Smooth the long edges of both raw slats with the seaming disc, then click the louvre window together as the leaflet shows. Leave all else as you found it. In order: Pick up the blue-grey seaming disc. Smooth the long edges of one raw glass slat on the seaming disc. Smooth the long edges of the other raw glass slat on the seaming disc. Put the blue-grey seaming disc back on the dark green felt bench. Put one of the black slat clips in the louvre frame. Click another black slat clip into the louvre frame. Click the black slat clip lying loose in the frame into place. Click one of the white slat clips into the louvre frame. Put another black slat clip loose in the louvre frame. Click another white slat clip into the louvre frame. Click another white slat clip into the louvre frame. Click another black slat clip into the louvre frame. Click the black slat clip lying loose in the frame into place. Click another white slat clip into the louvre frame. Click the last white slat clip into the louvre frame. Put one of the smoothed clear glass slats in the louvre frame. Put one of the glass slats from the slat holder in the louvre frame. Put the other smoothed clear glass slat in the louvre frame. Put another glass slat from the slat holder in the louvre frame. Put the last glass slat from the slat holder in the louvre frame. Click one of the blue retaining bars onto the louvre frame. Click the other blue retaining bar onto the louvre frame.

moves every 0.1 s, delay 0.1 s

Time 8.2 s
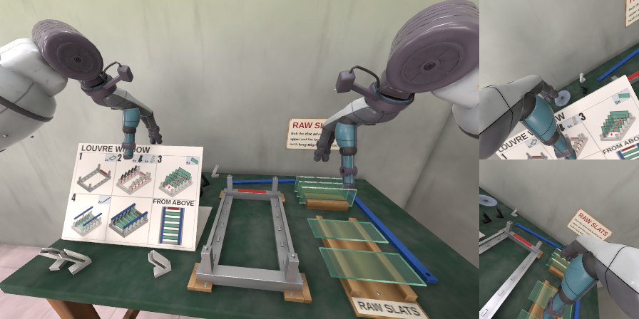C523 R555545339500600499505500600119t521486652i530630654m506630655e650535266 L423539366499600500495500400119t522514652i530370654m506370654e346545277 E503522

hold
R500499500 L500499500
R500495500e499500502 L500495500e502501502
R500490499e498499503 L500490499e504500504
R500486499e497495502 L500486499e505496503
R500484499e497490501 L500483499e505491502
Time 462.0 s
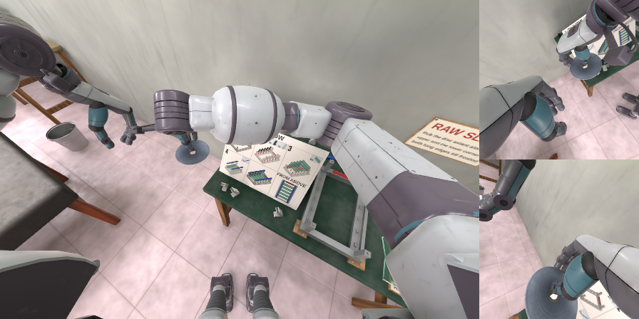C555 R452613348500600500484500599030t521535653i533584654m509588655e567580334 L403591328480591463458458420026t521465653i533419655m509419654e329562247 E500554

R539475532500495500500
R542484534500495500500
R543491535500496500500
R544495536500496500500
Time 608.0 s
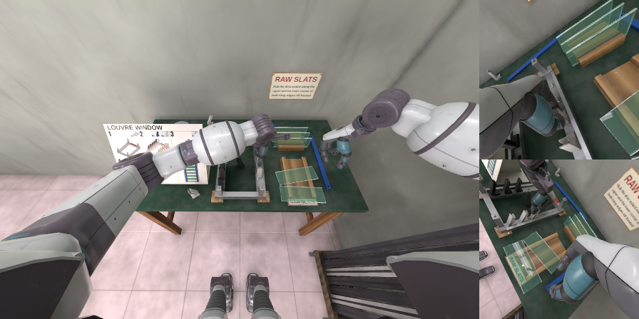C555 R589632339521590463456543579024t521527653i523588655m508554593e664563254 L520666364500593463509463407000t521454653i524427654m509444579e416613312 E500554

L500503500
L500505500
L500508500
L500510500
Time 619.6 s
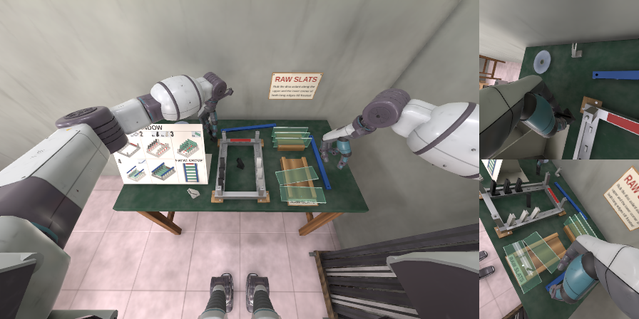C555 R589632339521590463456543579024t521527653i523588655m508554593e664563253 L458654399514585449576458450000t523458653i524430655m509444579e398579324 E500554

L513500486500519500500
L513500485499519499500
L513499485500519499500e495495499
L513500485500519500500
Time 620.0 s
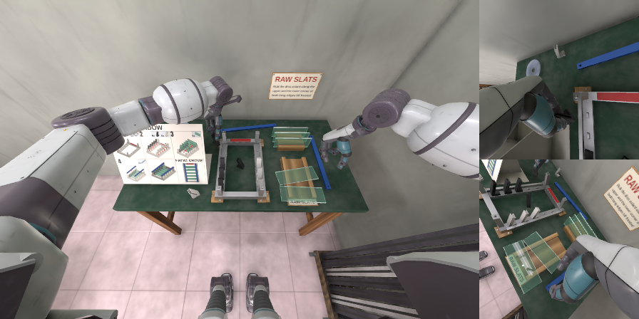C555 R589632339521590463456543579024t521527653i523588655m508554593e664563253 L463654392498585448557458430000t523458653i524430655m509444579e395578323 E500554

L513499485500520500500t503480493
L513501484499520500500
L512500485499519500500
L513500485500519499500
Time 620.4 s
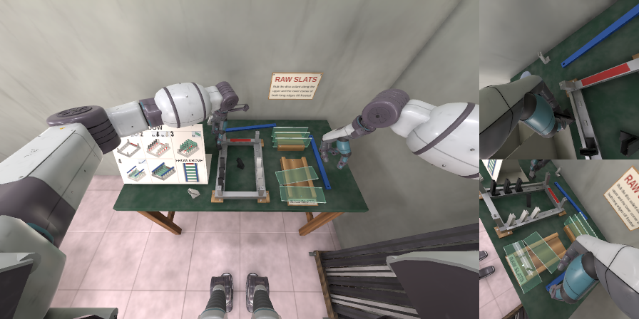C555 R589632339521590463456543579024t521527653i523588655m508554593e664564254 L467654387485585450539458418000t523457653i524430655m509444579e394578323 E500554

L512502485500519499500
L512505484500519500500e497498500
L512512486500519500500e499500500
L511519487499517500500e500504499
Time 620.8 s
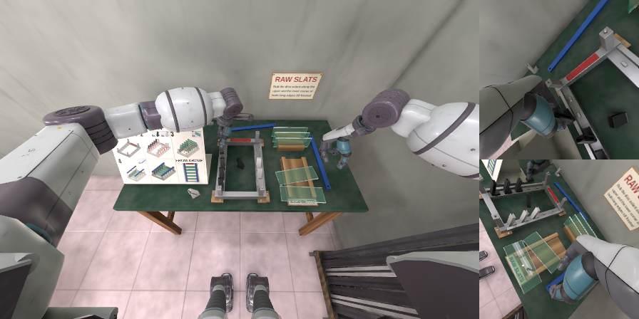C555 R589632339521590463456543579024t521527653i523588655m508554593e664563254 L472655381472585456515458410000t523457653i524430655m509444579e393577323 E500554

L506516492499511499500
L502506497
hold
hold
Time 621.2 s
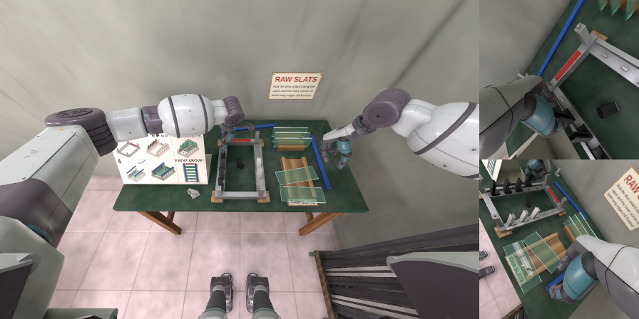C555 R589632339521590463456543579024t521527653i523588655m508554593e664563253 L474659378466585459502458409000t523457653i524430655m509444579e393578322 E500554

L500507500502501500500
L500512500504502500500
L500514499
L500510500
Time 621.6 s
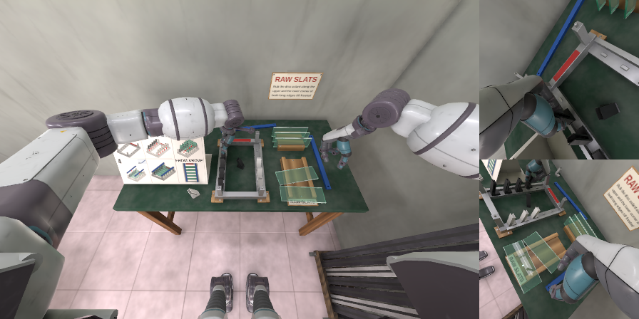C555 R589632339521590463456543579024t521527653i523588655m508554593e664563253 L474663378466586463501461408000t523457653i524430655m509444579e392580321 E500554

L500509500501500500500t502480493
L500508500
L500505500
L500502500
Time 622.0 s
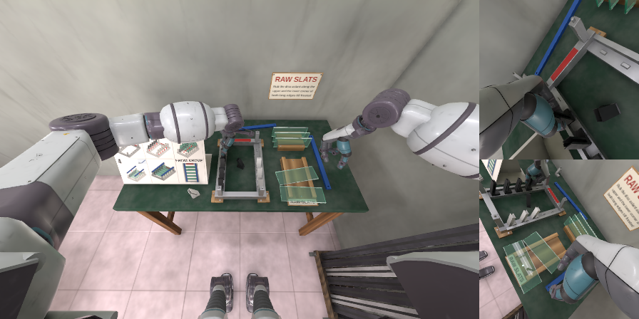C555 R589632339521590463456543579024t521527653i523588655m508554593e664563253 L474666379466587464501461408000t522457653i524430655m509444579e393581321 E500554

hold
hold
L500504500
L500507500
L499509499
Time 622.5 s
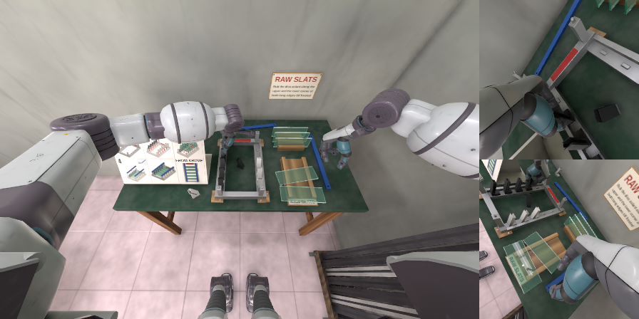C555 R589632339521590463456543579024t521527653i523588655m508554593e664564254 L474666379466587464501462408000t522458653i524431655m509444579e393582321 E500554

L499511499
Lt502480493
hold
L499505499
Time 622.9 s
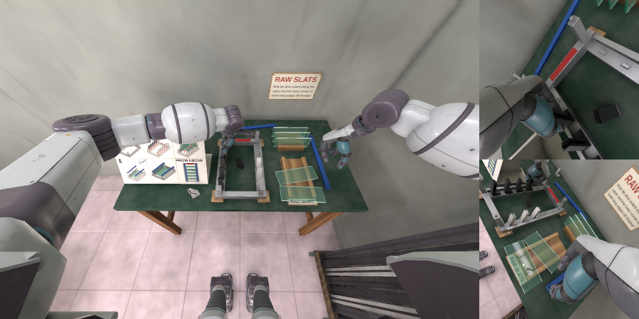C555 R589632339521590463456543579024t521527653i523588655m508554593e664564254 L474667379466587464501462408001t520459653i525432654m509444579e394582322 E500554

L499501499
L498498499
L499496500
L499496500
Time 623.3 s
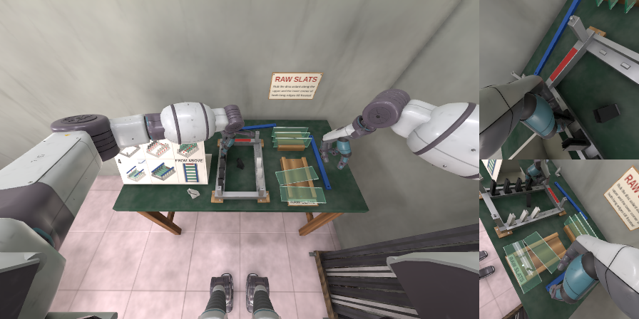C555 R589632339521590462456543579024t521527653i523588655m508554593e664563253 L474667378466587463501461408001t521459653i525431654m509444579e393582320 E500554

hold
hold
hold
R487504502501492501500t500499500i499502500 Lt501485496i502515495
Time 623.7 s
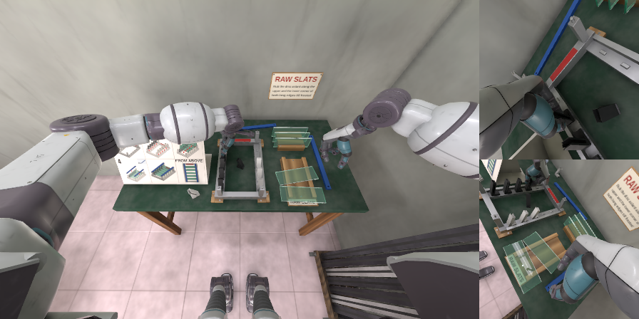C555 R589632339521590463456543579024t521527653i523588655m508554593e664563253 L474667378466587464501462408000t521458653i525431654m509444579e393582320 E500554

R475507505503485502500 L499499500t500495499i501505499
R468508506503481503500 Lt500501500i500500499
R469507506503481502500e491513518 L500497501i500500499
R470508506503481502500 L506483507t500501499i500500499
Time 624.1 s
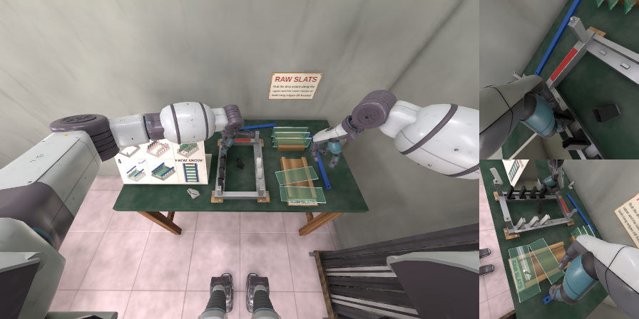C555 R580634341525592470440539570025t521526653i522590655m508554593e662568258 L474666379466587464501462408003t521460653i524429655m509444579e393582321 E500554

R471507506503482503500 L512468514500501500500t500499500i500501500e510482512
R472508506502482504500 L510462521500508500500t500502500i500499500
R473507506502481504500 L503466525499514501500t500505500i499495500m500500501
R471507507502481504500 L496471526499518501500t500509500i499489500m500502505
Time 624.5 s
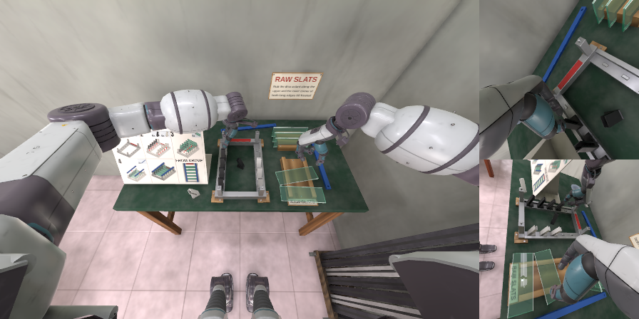C555 R567638345528594482420533550025t521526653i522590655m508554593e656575267 L476653387462586467492461408006t521462653i524427654m509444579e395574325 E500554

R470507507502482503500 L493475525499519500500t500509500i498488500m500504507
R471507506502482503500 L490479526500519500500m500501506
R472506506502481504500 L489481527500518500500t500502500m500500504
R472507506501481504500 L490483528499518500500m500500503e496485502
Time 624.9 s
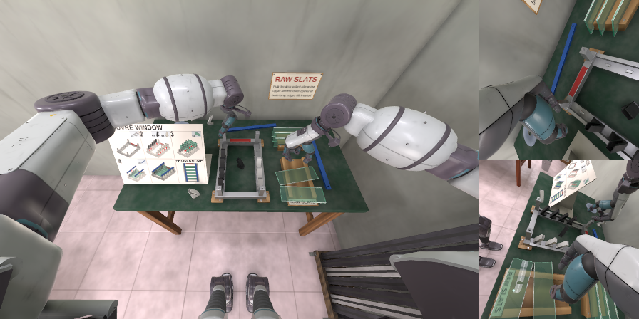C555 R555640348527596492408528528025t521526653i522590655m508554593e650582275 L473643397453586477468460414019t521470653i523415655m509446586e394567326 E500554

R472507507500482504500 L490486529499518500500m500500503e497486502
R472507507500482504500 L489490530500519500500m500500503e498490501
R472506508501482504500 L488494531500519499500m500500503e499494500
R472507507501481504500 L488498531500519500500m500500503e501496501
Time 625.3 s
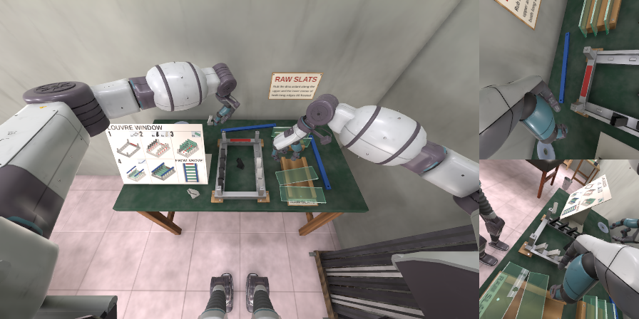C555 R543643351522597499403522503025t521526653i522590655m508554593e642587283 L468639410449585489447459426018t521470653i522415655m509447590e393563327 E500554

R472507507500481504500 L488500531500518500500
R473508507499481504500 L488504531500518500500m500499502
R472506508499482504500 L488506531500519500500
R472506508499482504500 L488511529500519500500
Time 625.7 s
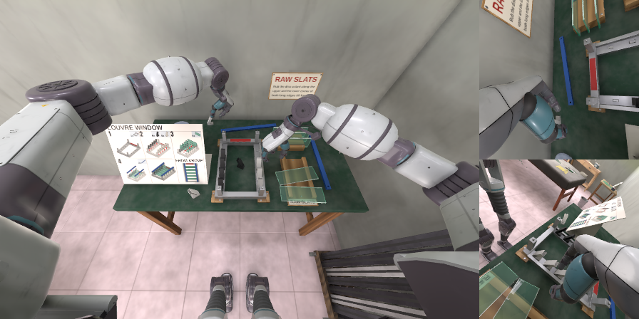C555 R532646354516599504404517477025t521526653i522590655m508554593e633593292 L463640423447585502430458443019t521470653i522415655m509446592e396563328 E500554

R472507507499481504500 L488516528500519500500
R472507507499481503500e472506524 L489518527501519500500
R472507507499482503500 L489520525501519500500
R472506508498482503500 L489522524501518501500
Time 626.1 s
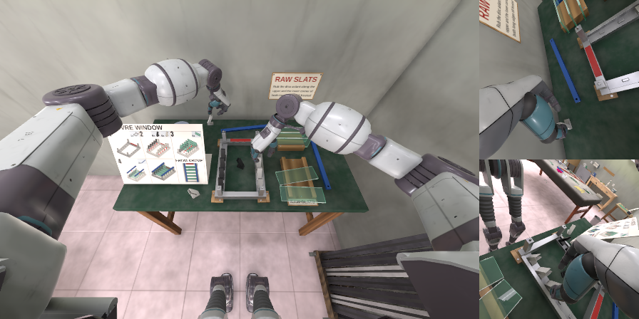C555 R520649357510599506413512452025t521526653i522590655m508554593e622596301 L458647435450585516417458464019t521470653i522415655m509446593e401567329 E500554

R472508507497481503500 L489525523500518501500
R472507509498481503500 L487529522500518501500
R472506509498482503500 L486528521501516500500
R472507508497482502500 L490521512501510500500
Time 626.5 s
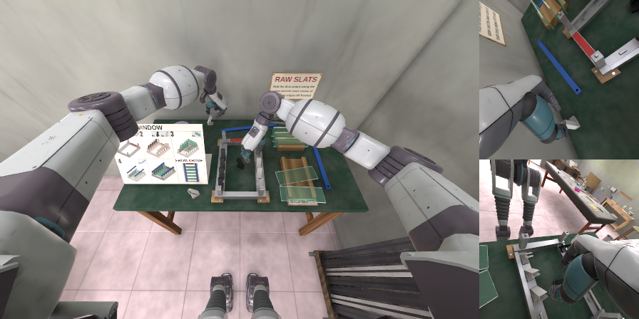C555 R508652360504600504428505430025t521526653i522590655m508554593e607599310 L453658445455585527411457485019t521470653i522415655m509446593e410574331 E500554

R472510507497482502500 L496509505
R473515508498482502500
R477522506498483502500
R485518503498489501500
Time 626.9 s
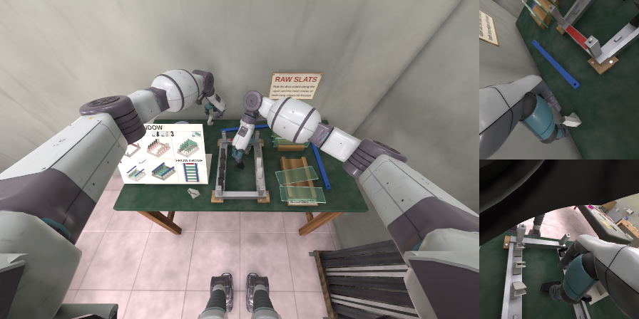C555 R498658363500600500448500414025t521526653i522590655m508554593e591601318 L452660446456585529410457488019t521470653i522415655m509446593e412575331 E500554

R494507502500496500500
hold
hold
hold
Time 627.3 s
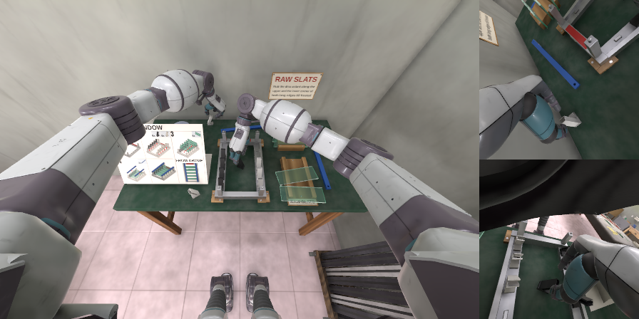C555 R496660363500600500451500413025t521526653i522590655m508554593e588601318 L452660446456585529410457488019t521470653i522415655m509446593e411575331 E500554

hold
hold
L499500501
hold
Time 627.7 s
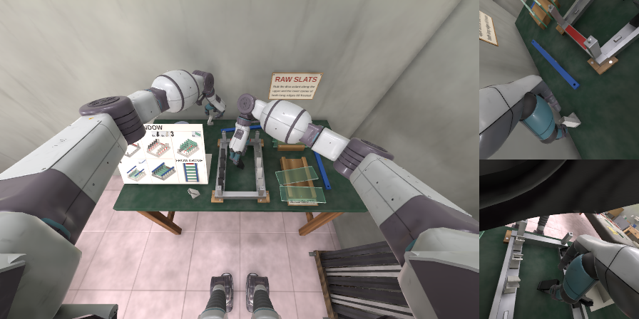C555 R496660363500600500451500413025t521526653i522590655m508554593e589601318 L452660446456585529410457488019t521470653i522415655m509446593e411575331 E500554

hold
hold
hold
R500511503500496500500 L496511502e505502501
R501522505499492499500 L492521504499499500500e512506502
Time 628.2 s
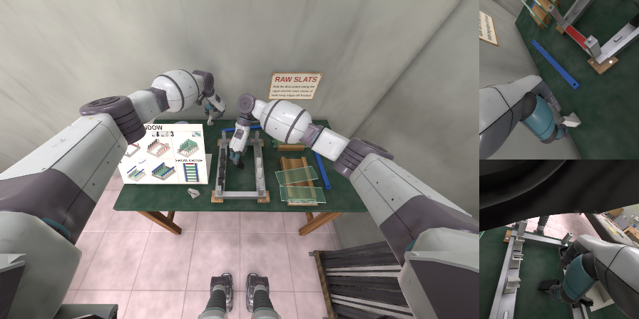C555 R496660363500600500451500413025t521526653i522590655m508554593e589601318 L452660446456585529410457488019t521470653i522415655m509446593e411575331 E500554

R500529504499493499500 L489526506
R500525503e493505500 L489522507
R500515501e498501499 L494510505
L498503501
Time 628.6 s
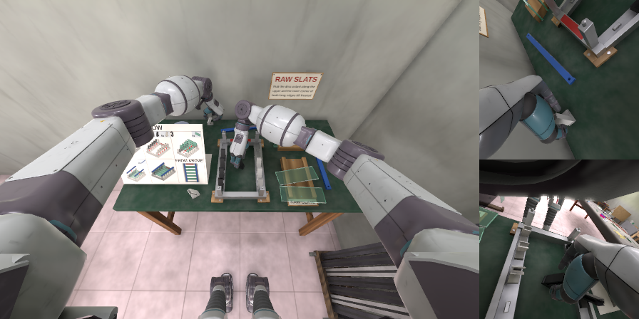C555 R496670364501600499458499409025t521526653i522590655m508554593e584603318 L448669448456585528410457487019t521470653i522415655m509446593e418579331 E500554

hold
hold
hold
hold
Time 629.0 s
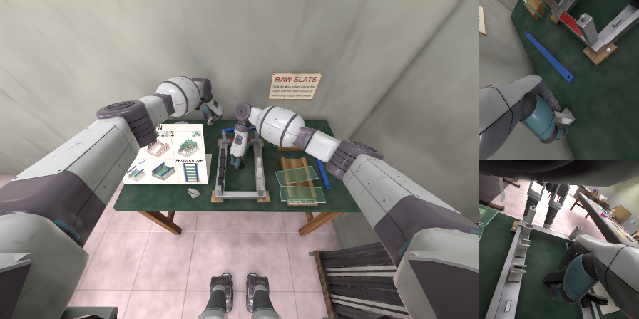C555 R496671364501600499458500409025t521526653i522590655m508554593e584603319 L448670449455585528410457487019t521470653i522415655m509446593e418579332 E500554

R500500501 L500500501
L500500501
hold
hold
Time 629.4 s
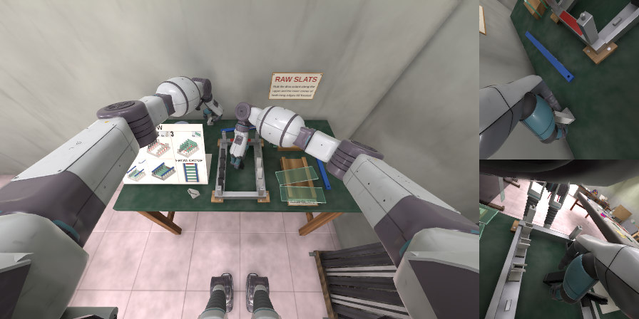C555 R496671364501600499458500409025t521526653i522590655m508554593e584603319 L448670449455585528410457487019t521470653i522415655m509446593e419579332 E500554

R500500501
hold
Rt500504500i500496500 Lt500498500i500503500
Rt500505500i501494500 Lt500496500i500504500
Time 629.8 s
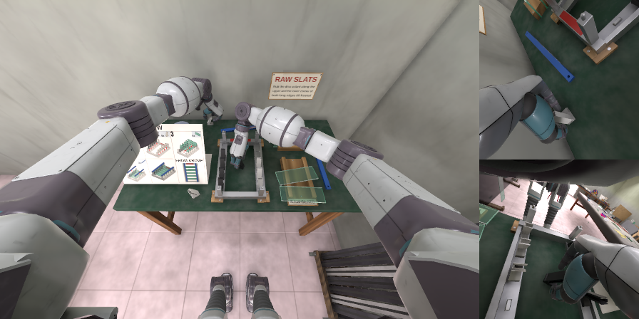C555 R496671365501600499458500409025t521526653i522590655m508554593e584603319 L448670449455585528410457487019t521470653i523415655m509446593e419579331 E500554

Rt500505500i501494500 Li500504500
Rt500504500i501494500 Lt500497500i500504500
Rt500504500i501494500 Lt500497500i500504500
Rt500504500i501494500 Li500505500
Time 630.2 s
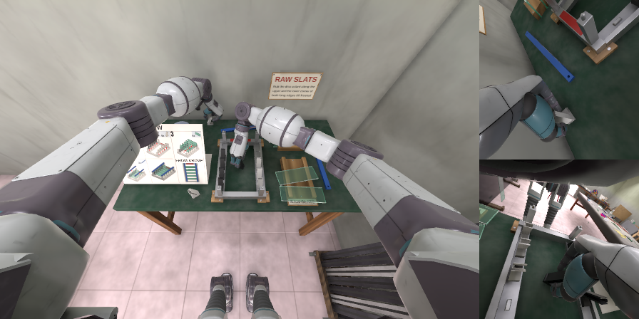C555 R496671365501600499458500409016t522532653i523582655m508554593e584603319 L448670449455585528411457487012t521466653i523420655m509446593e419579332 E500554

Rt500504500i500495500 Lt500497500i500505500
Rt500504500i500495500 Lt500497500i500505500
Rt499504500i500495500 Lt500497500i500505500
Rt500501500i500498500 Lt500497500i501505500
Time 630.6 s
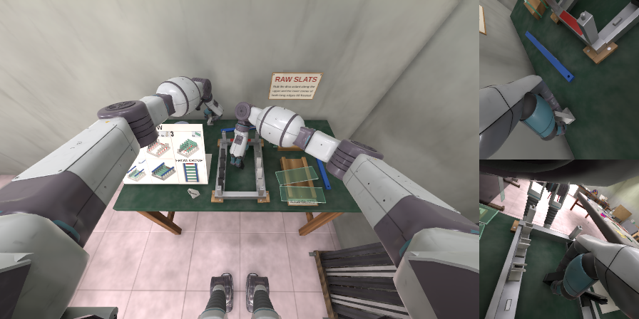C555 R496671365501600499458500409009t522536653i524576655m508554593e584603319 L448670449455585528411457487006t521462653i524426655m509446593e419579331 E500554

Rt501508498i502491497m500500498 Lt500497500i501505500
Rt502516495i503484494m500499496 Lt500497500i501505500
Rt502521493i503480492 Li500504499
Ri503481493m500500496 Lt501489497i501511496m500500497
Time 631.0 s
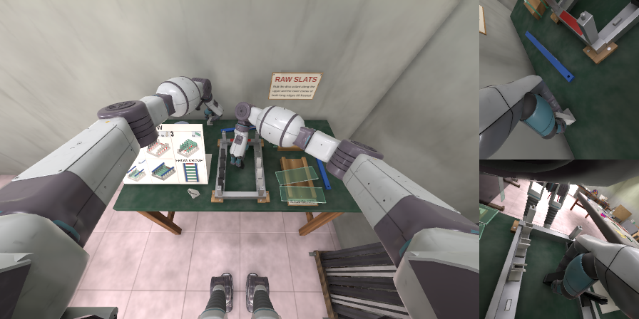C555 R496671365501600499458500409006t521538653i524574655m508554590e584603319 L448670449455585528410457487002t521461653i525430656m509446593e419579331 E500554

Rt502521494i503480493m500500496 Lt502481494i503518492m500501496
Rt503521494m500500496 Lt502480493i503519492m500500496
Rm500500496 Lt503479493i504520492m500500496
Lm500500496
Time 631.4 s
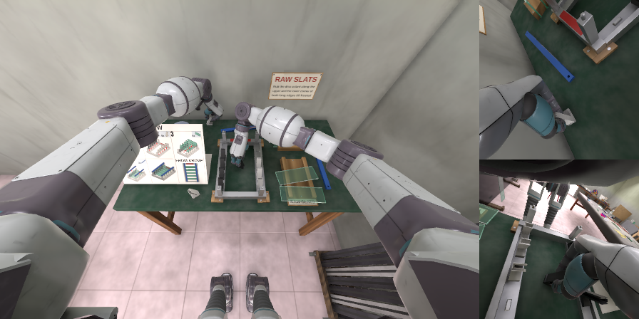C555 R496671365501600499458500409005t521539653i524574655m508554585e584603319 L448670449455585528411457487000t521459653i525432655m509446588e419579331 E500554

Rm500500496 Lm500500496
Lm500500496
Rm500500497
Rm500501498 L500501500m500500496
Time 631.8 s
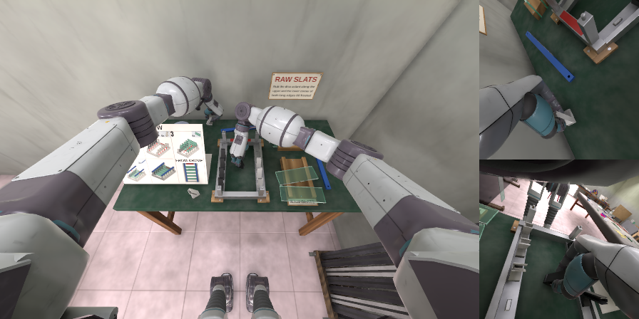C555 R496671365501600499458500409005t521539653i524574655m509554581e584603319 L448670449455585528410457487000t521458652i527432655m509446584e419579332 E500554

hold
hold
Rt504520494m500501499 Lt504480494m500498498
hold
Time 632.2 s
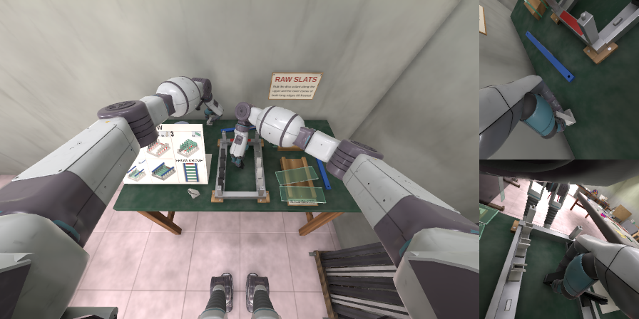C555 R496671365501600499458500409006t521539653i524574655m509555580e584603319 L448670449455585528410457487000t521458653i527432655m509446580e419579332 E500554

hold
hold
R500485503500506500500
R500472506500512500500
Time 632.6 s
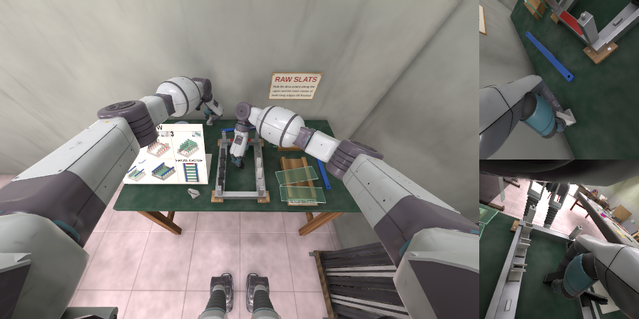C555 R496671365501600499458500409006t522539653i524574655m509556579e584603319 L448670449455585528410457487000t522458653i527432655m509444579e419579332 E500554

R501472513500516501500
R500485518500518501500
R500493524500519500500
R500496527500518500500 Lt505480493i501520492
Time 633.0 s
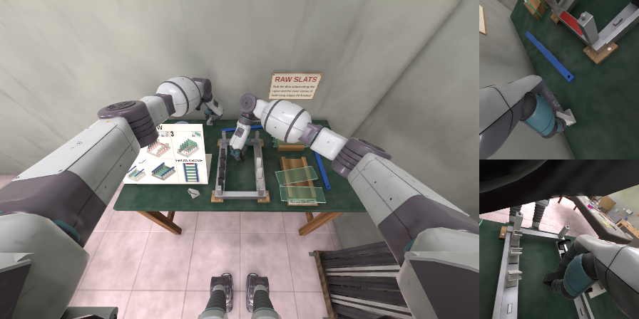C555 R496662370500600499438500422006t522539653i524574655m509556579e587601319 L448670449455585528411457487000t522458653i527432655m509444579e419579332 E500554

R500498529500518500500
R498499528500518501500e499497502
R495498528501519501500
R492497526501519500500
